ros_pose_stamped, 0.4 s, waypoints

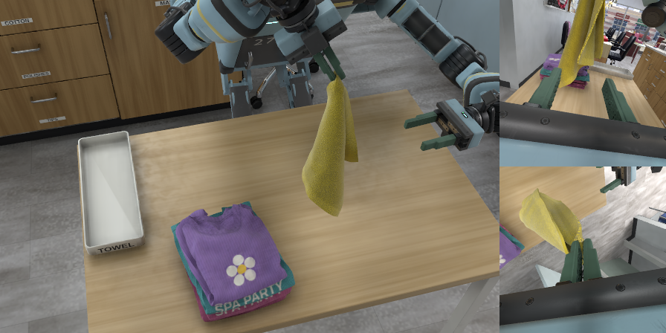R 619 -78 1213, 25 50 -83, -1 85 52, 4. L 620 136 1012, 10 -100 1, -100 -10 0, 58. Base. Camera 1327 -414 1828, -64 16 -75, 24 97 1
right_pose: {position: {x: 0.6193, y: -0.0776, z: 1.2126}, orientation: {x: 0.028, y: 0.955, z: 0.268, w: 0.124}}
right_gripper: {position: 0.0042}
left_pose: {position: {x: 0.6197, y: 0.1363, z: 1.0117}, orientation: {x: 0.521, y: -0.473, z: 0.527, w: 0.477}}
left_gripper: {position: 0.0584}
base: {forward: 0.0000, left: 0.0000, turn_left: 0.000}

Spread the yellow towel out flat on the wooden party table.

right_pose: {position: {x: 0.6193, y: -0.0777, z: 1.2128}, orientation: {x: 0.029, y: 0.955, z: 0.269, w: 0.123}}
right_gripper: {position: 0.0012}
base: {forward: 0.0000, left: -0.0001, turn_left: 0.000}
